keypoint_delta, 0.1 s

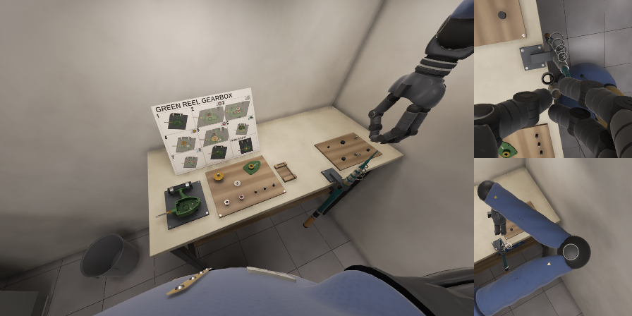R 444 330 380, -8 99 -11, 16 -10 -98, 0, tips 0 -12 177, 15 15 179, -15 6 176. Base. Camera 591, 0 75 66, 100 1 0

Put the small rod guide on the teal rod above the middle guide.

R499497474500500496491501505t500507496i500490496m500500500 B500500500
